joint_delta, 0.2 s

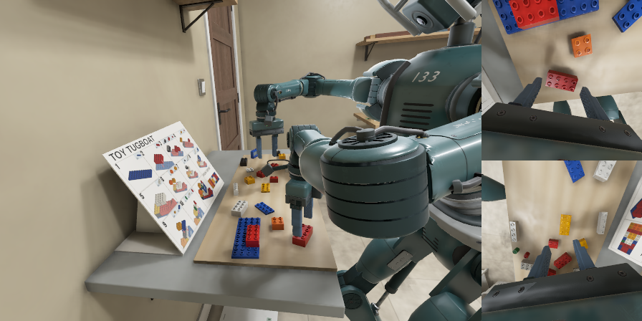R joints 97 59 -95 113 -87 89 -53, 423 -252 140, 1 1 -100, 96 29 1, 44. L joints 84 27 -96 117 -99 86 -116, 347 54 58, 0 1 -100, -45 -89 -1, 75. Torso joints 375. Base. Camera 437 571 401, 9 -94 -32, -99 -7 -7

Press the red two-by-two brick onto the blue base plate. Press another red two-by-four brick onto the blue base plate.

R489604478501475483552500 L500502501502501499499500 B500500500
